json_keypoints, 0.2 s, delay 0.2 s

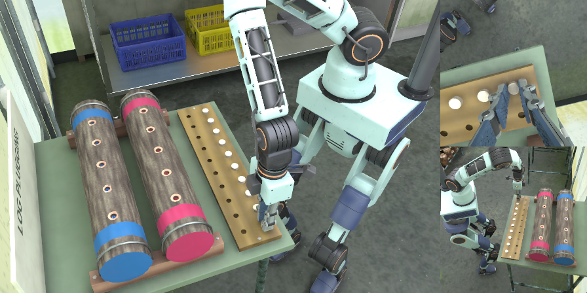R 405 66 41, 0 0 -100, 40 91 0, 19. Base. Camera 893 420 887, -49 -51 -71, -72 69 0
{"arm": {"points": [404.5, 66.0, 161.2, 397.2, 48.2, 41.3, 412.8, 83.4, 41.2]}, "base": [0.0, 0.0, 0.000]}

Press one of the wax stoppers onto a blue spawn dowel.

{"arm": {"points": [404.3, 66.0, 164.8, 401.0, 56.6, 44.8, 409.0, 74.9, 44.8]}}
